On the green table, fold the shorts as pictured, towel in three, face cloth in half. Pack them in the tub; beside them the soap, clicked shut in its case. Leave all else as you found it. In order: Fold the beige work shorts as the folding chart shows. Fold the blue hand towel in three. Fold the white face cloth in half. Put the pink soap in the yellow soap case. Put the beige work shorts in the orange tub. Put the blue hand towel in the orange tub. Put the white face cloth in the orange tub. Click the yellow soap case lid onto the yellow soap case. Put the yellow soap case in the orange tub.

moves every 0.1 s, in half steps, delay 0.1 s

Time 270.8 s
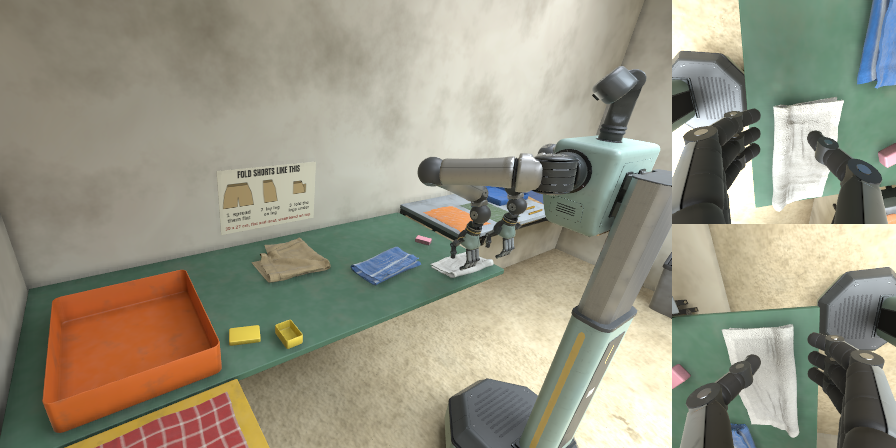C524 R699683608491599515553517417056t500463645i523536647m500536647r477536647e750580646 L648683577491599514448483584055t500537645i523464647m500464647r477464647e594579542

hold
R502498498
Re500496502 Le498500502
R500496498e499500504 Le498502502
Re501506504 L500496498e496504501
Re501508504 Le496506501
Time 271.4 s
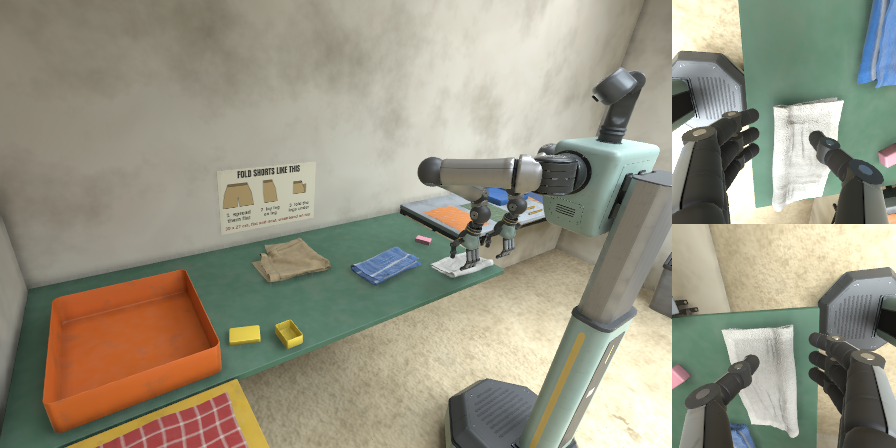C524 R699683608491599515553517417057t500462645i523537647m500537647r477536647e750580646 L648683578491599514448483584057t500538645i523463647m500464647r477464647e594580543

Re501508504 Le496510501
R502498498e501508504 Le496512501
Re503510505 Le496512501
Re503512503 Le496512501
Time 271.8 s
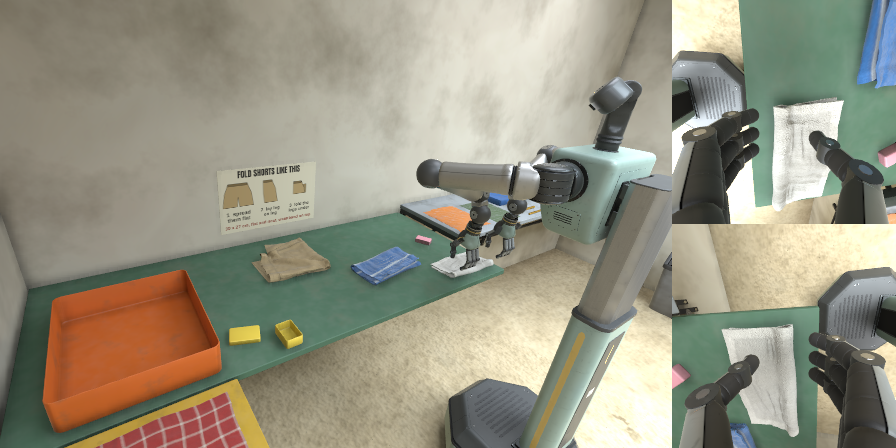C524 R699683609491599515553517417057t500462645i523537647m500537647r477536647e750582647 L648682577491599514448483584057t500538645i523463647m500464647r477464647e593582543

Re502510502 Le496510499
Re502508502 Le496508499
Re502508502 Le496508499
Re502508502 Le496508499
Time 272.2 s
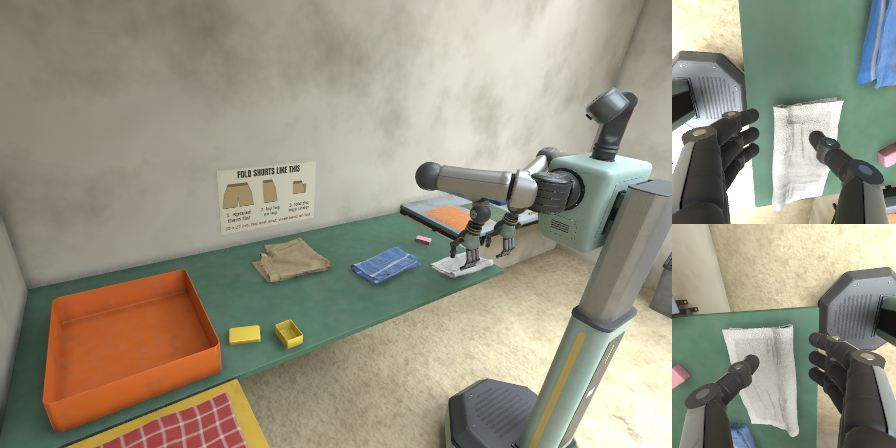C524 R699683609491599515553517417057t500462645i523537647m500537647r477536647e750584647 L648682577491599514448483584057t500538645i523463647m500464647r477464647e592584543

Re502508502 L500500498e496508499
Re503508503 Le498510500
hold
hold
